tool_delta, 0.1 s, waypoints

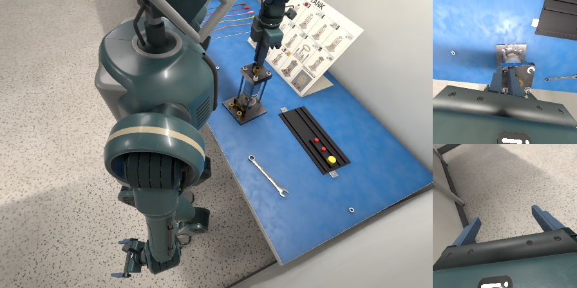R -315 1090 123, -82 57 0, 1 0 100, 110. L 183 474 652, 1 100 -1, 32 -1 -95, 13. Base. Camera 1568, 7 84 55, 100 -9 0

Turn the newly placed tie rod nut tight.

R500500500500500500500 L500500500500500499495 B500500500
